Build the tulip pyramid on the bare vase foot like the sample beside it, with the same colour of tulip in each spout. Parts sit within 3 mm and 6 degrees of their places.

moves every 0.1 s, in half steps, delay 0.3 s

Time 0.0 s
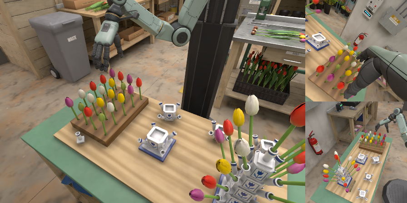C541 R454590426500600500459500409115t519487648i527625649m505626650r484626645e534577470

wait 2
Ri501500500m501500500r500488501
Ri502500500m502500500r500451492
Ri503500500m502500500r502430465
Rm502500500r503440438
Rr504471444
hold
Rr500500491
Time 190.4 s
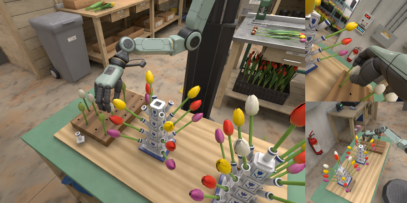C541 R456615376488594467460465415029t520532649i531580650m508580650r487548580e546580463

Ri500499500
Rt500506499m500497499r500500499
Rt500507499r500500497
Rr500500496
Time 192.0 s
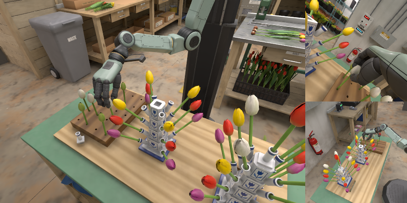C541 R456608376488594467460465415022t520535649i531577649m508577650r487550573e545580463

R537444470511512507500
R549434459513516510500t501504499r500500499
R554426453516516510500t501505499m500497499
R556424449515514509500
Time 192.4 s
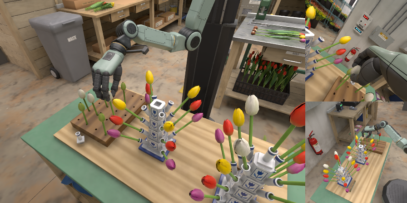C541 R459597374484595472457468416022t520535649i531577649m508577650r487550573e545579461

R555426447515514509500r500501499
R555428447515512509500
R555430444515510509500
R555432441515510509500
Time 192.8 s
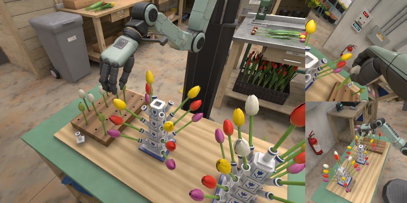C541 R470581364475596485449474418022t520536648i531577649m508576650r487550572e548579454

R556434439515508509500
R558438435514506507500
R558446432514504504500
R561454429513502503500
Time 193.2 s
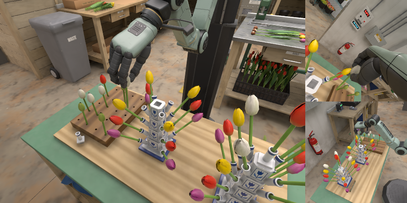C541 R482566352467594498444479420021t520536648i531577649m508576650r487551572e548574439

R565468428511502501500
R572484430509502498500
R571498439507504496500
R566510451506508498500
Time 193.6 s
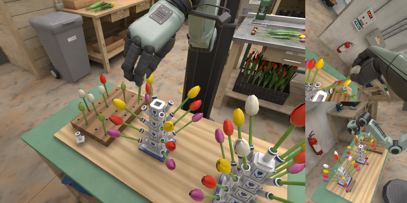C541 R496555337464593508442485420021t520536648i531577649m508576650r487551572e551564421

R550514469506508498500
R530510486504506499500
R512506495
R503502500500502500500
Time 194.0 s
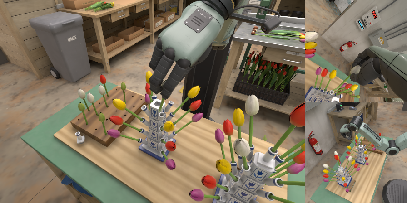C541 R511555325466593516438491422021t520536648i531577649m508576650r487551572e558557409

R500502500
hold
hold
hold
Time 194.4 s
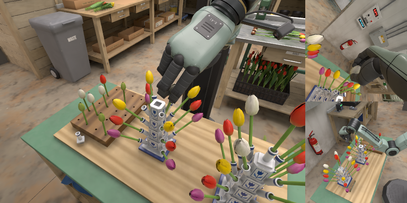C541 R513556324467593518436492424021t520536648i531577649m508576650r487551572e561556408

hold
hold
R498502507
R495506512498498501500
R493510514497498503500
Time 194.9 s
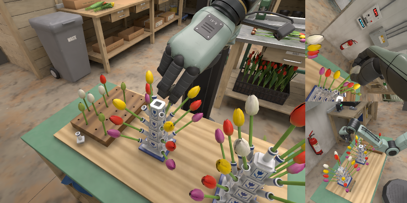C541 R513557324467593518436492424021t520536648i531577649m508576650r487551572e561556408

R493514514
R496516511
R499516508
R498516507
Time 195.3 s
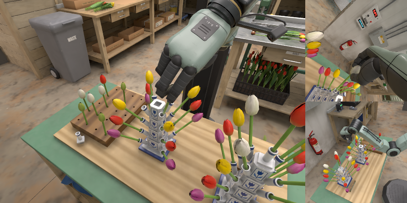C541 R512558326466592516437490423021t520536648i531577649m508576650r487551572e560558410

R498512507
R498506504
hold
hold
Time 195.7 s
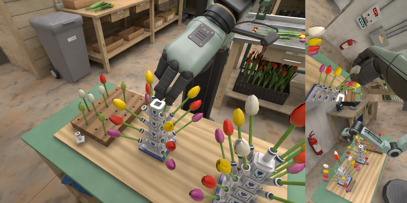C541 R512562328466592516437490423021t520536648i531577649m508576650r487551572e560560413

hold
hold
hold
hold
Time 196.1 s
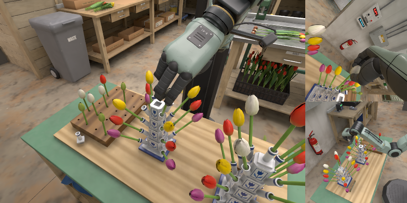C541 R512562329466593516437490423021t520536648i531577649m508576650r487551572e560561414

hold
hold
hold
hold
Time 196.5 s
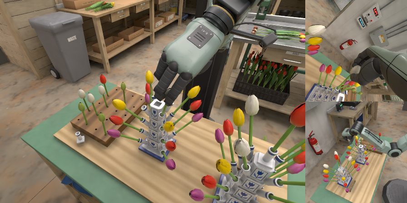C541 R512562329466592516437490423021t520536648i531577649m508576650r487551572e560561414

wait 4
R500508503
R498516504501500502500
R499520506
R499522506503500500500
R499520506503500500500
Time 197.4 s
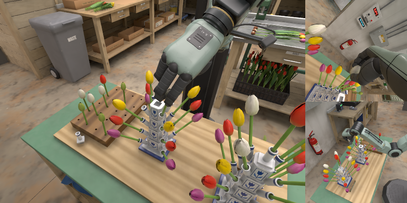C541 R512563329466592517437490423021t520536648i531577649m508576650r487551572e560561414

R498518507503500500500
R498514504
R500510503501500502500t499503500m500498499
Rt500501500i500499500m500499500
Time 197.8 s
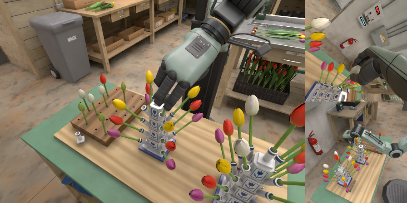C541 R511568330465592518437491423021t520536648i531577649m508576650r487551572e561563416

R500500500t500499500i500501500m500501500
hold
Rt500499500i500502500m500501500
Rt500499500m500501500
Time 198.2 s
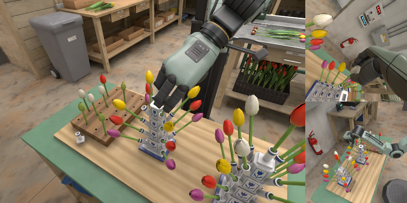C541 R511570331464591519437492423022t520536649i531577649m508576650r487551572e561564417

Rt500497500i500503500m500503500
Rt500496500i500504500m500504500
Ri500503500m500504500r500500501
Rt500497500m500504500r500499504
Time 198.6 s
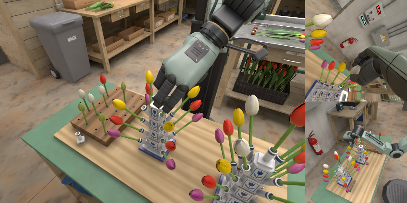C541 R511570331464591519437492423025t520534649i531579649m508578650r487551572e561564417

Rm500502500r500498505
Rr500498505
Ri500501501r500499504
hold
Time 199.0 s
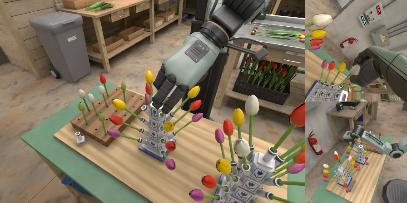C541 R511570331464591519437492423033t520530649i531582649m508583650r487550574e561564417

hold
R502490496t500497500i500503500m500503500r500500501
R506478492t500496500m500504500
R511464485
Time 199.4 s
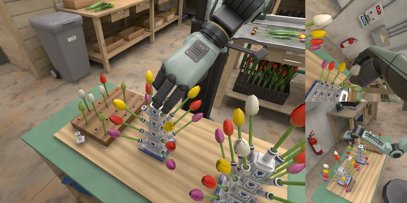C541 R511570331464591519437492423035t520530649i531583650m508583650r487548579e561564417

R512458483
R502466490499500498500i500501500
R488482502496498498500
R466494518494498499500
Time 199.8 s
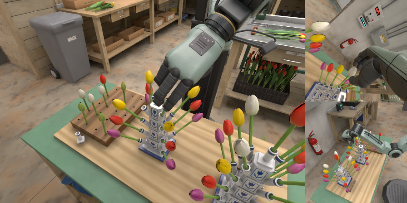C541 R513564328464591519437491423041t519526649i531586650m508587650r487548580e561562414

R444502533490498500500
R429512548488498502500
R420522560487496503500
R422530569485494504500
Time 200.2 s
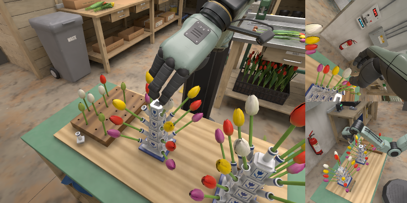C541 R508560330465592516438489422042t519526649i531587650m508587650r487548580e559560413

R429538577484494503500
R435542582486494501500
R439546584487492500500
R442548584487492500500
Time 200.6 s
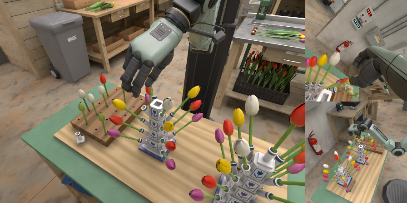C541 R491566343462593504441480422042t519526649i531587650m508587650r487548580e553569427

R445548584487494497500
R446548586489494496500
R445548584489494496500
R444548583489496493500
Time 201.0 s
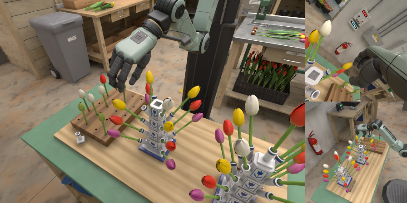C541 R478576361463593492446472421042t519526649i531587650m508587650r487548580e553578447

R441548582491496492500
R440546581491496492500
R438546579492498491500
R435546579492498491500
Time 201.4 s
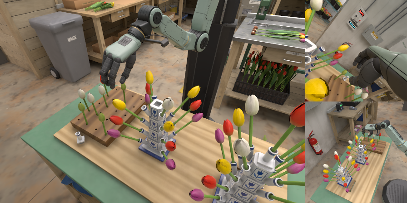C541 R465586379468593483447468421042t519526649i531587650m508587650r487548580e555582462

R434542577492496491500
R441538570494498489500
R449532558495498491500
R464522538495498494500
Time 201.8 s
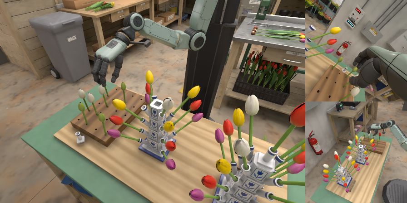C541 R452597396475594476447466422042t519526649i531587650m508587650r487548580e553582468

R478512521496500495500
R492506509
R497504503
R500502500500500500500
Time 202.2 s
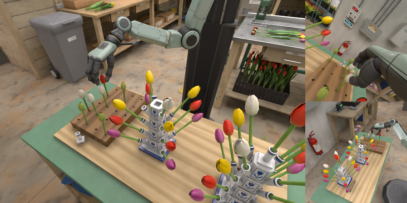C541 R442603407482594471447465423042t519526649i531587650m508587650r487548580e545581471

hold
hold
R499508498
R497518497t500502500i500497500m500498500
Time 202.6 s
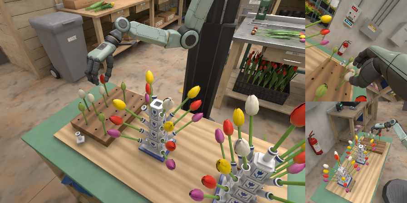C541 R441603408483594470446466423042t519526649i531587650m508587650r487548580e544580471

R498530494t500501500i500498500
R496536493t500505499i499497499m500497499r500500499
R496536495t500501500i500497500m500498500r500501500
R497530497i500499500m500499500r500500501
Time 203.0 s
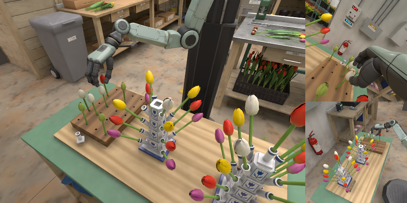C541 R441606407482594470446466423040t520526649i531585650m508586650r487548580e544580471

R500524497t500502500i500498500m500498500r500500499
R500518497t500501500i500499500r500499500
Rm500499500
R500502500t500504499i500497499m500498499r500500498
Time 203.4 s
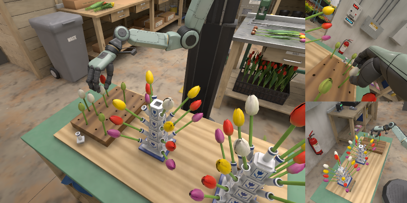C541 R440614406483594470446466423036t520528649i531583650m508584650r487549580e545580471

Rt500502500i500498500m500498500r500501500
Rt500504500i500495500m500496500r500500501
Rm500496501
Rt500503500i500495500m500496500
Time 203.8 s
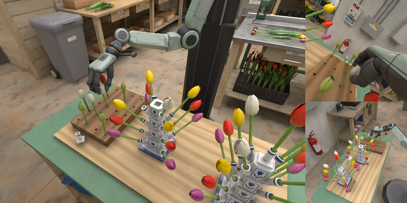C541 R440615406482594470446466423031t520531648i531580650m508582649r487548578e545580471

Rt500503500i500495500m500495500
Rt500499500i499500500m500495500
Rt500502500i499499500m500499500
Rt500505499i499498499m500499499r500501497
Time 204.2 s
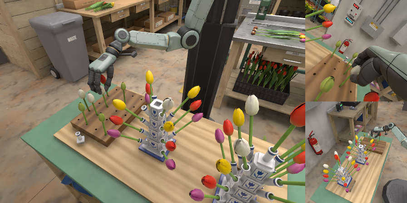C541 R440615406482594470446466423025t520533648i531576650m508578650r487548580e545580471

Rm500500499r500500496
Ri500497499m500498499
Rr500500497
Rr500501497
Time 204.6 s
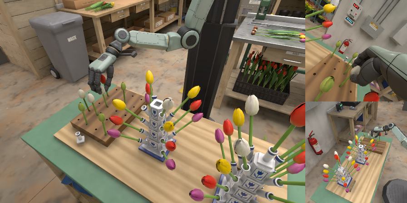C541 R440615406482594471446466423024t520533649i530575650m508576650r487549578e545580471

hold
R500498500
R500490500
R499478498r500501499
R497462500t500505499
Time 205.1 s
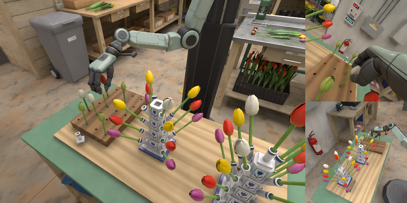C541 R440615406483594471446466423023t520534648i531575650m508576650r487549574e545580471

R497452500
R499454498
R499460496500498497500
R506466485r500500499
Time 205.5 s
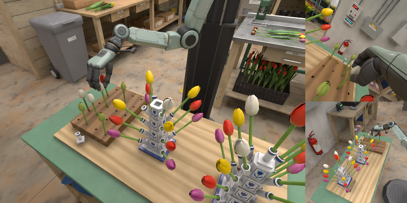C541 R440609406482594470446466423022t520534648i531575650m508576650r487550573e544580470

R517470473500500497500
R528464456502500496500
R537454441501498494500m500498499
R541448430501498494500
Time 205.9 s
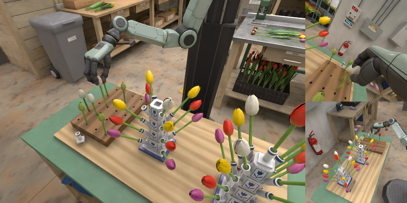C541 R440601404484594471446467422022t519534648i531575650m508576650r487550572e542579469

R543446426502498496500
R544444425503496495500
R544444425504496492500
R541442424504492489500
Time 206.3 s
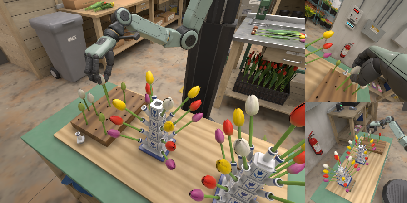C541 R449591390488595472446470422022t519535648i531575650m508576649r487550572e541579465

R539442424507488484500
R534438428507488476500
R532436429506488472500
R534438428503490472500
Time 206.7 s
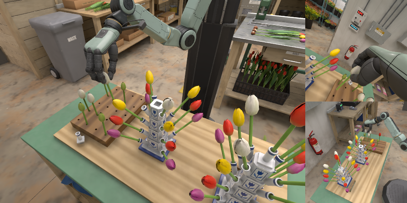C541 R459578374495597475448476418022t519535648i531575650m508576649r487550572e537576456

R538440430502492475500
R536448440501494479500
R531458449499496483500
R520474465500496487500
